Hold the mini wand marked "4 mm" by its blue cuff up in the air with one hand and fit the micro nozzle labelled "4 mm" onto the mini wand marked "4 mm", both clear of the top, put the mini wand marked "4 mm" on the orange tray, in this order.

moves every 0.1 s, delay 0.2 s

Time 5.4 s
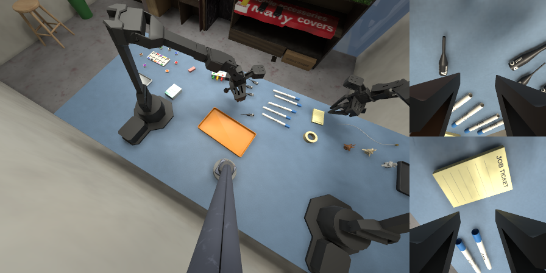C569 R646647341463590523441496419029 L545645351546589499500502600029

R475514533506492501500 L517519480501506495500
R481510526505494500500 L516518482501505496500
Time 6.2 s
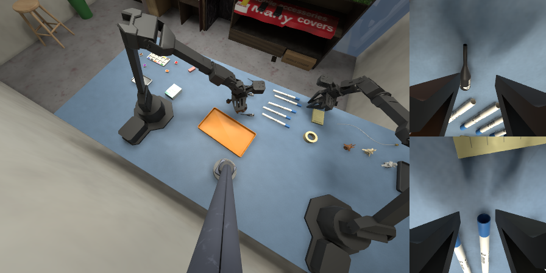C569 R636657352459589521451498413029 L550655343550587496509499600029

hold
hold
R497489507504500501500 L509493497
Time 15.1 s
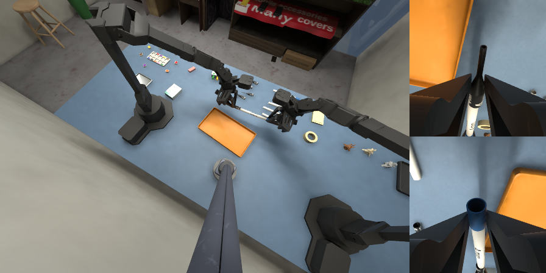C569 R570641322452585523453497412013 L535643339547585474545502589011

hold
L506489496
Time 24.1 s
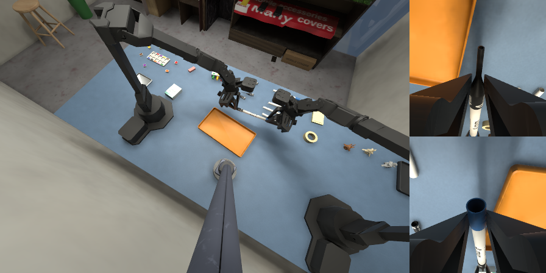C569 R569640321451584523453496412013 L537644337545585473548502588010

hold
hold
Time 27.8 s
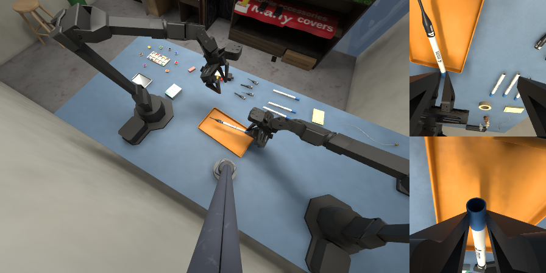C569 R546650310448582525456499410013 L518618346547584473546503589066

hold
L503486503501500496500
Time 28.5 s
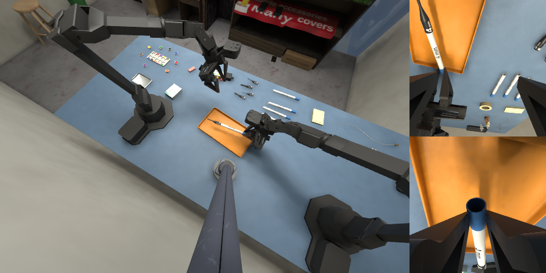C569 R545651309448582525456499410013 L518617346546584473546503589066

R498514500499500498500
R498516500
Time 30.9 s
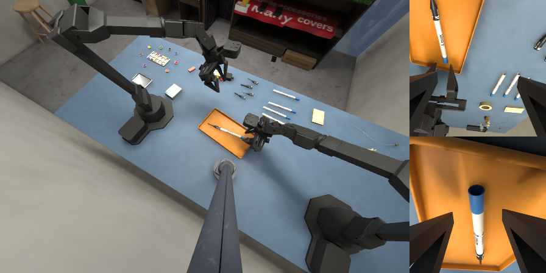C569 R547652307452585522455498411049 L518617346547584473546503589066

R524443491
R520453493
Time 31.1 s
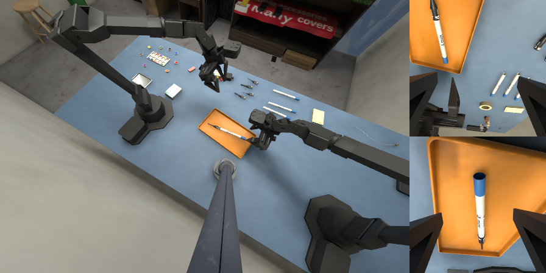C569 R551643305452585522456498410065 L518617346547584473546503589066

R515463495
R509474497
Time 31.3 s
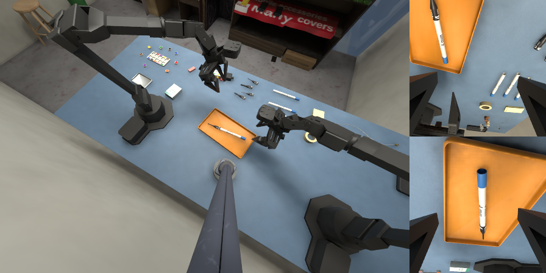C569 R555636304452585522456498410066 L518617346547584473546503589066

hold
hold
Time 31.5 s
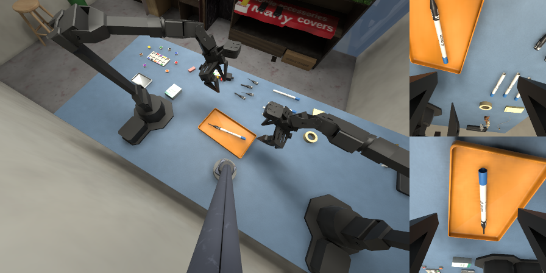C569 R557632303452585522456498410066 L518617346547584473546503589066

hold
hold
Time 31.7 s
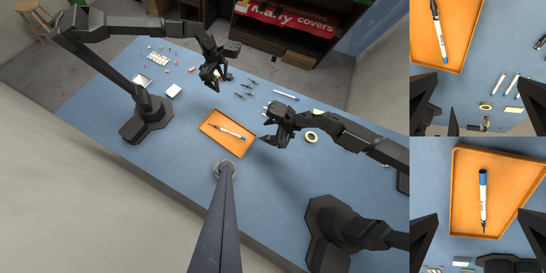C569 R557631302452585522456498410066 L518617346547584473546503589066

R501487502
hold
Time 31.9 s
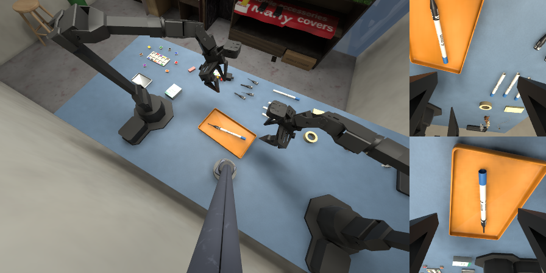C569 R557631302452585522456498410066 L518617346547584473546503589066

hold
hold
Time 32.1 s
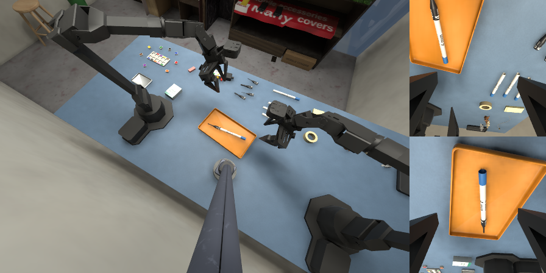C569 R557631302452585521456498410066 L518617346547584473546503589066

hold
hold
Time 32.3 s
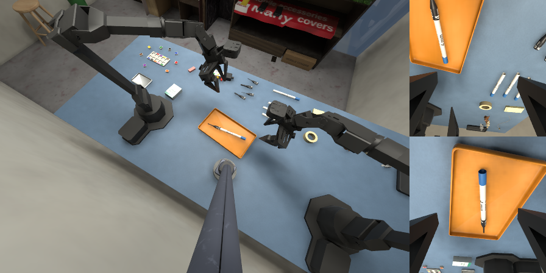C569 R557631302452585521456498410066 L518617346547584473546503589066

hold
hold
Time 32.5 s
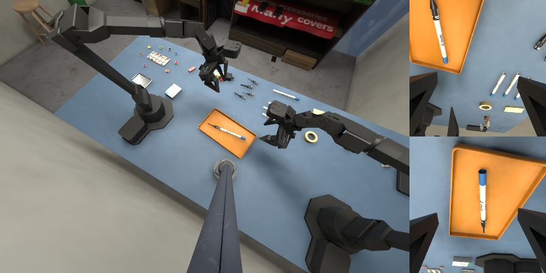C569 R557631302452585521456498410066 L518617346547584473546503589066

done
